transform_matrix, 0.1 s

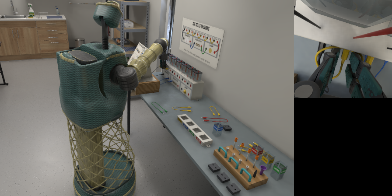R 929 247 146, 8 -3 -100, -35 -94 0, 24. Base. Camera -785 -1296 957, 62 64 -46, 73 -68 5
matrix: 0.933 -0.350 0.080 0.929 -0.349 -0.937 -0.026 0.247 0.084 -0.004 -0.996 0.146; gripper: 0.024
base: 0.000 0.000 0.000

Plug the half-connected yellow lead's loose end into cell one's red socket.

matrix: 0.934 -0.349 0.081 0.930 -0.348 -0.937 -0.027 0.246 0.086 -0.004 -0.996 0.145; gripper: 0.030
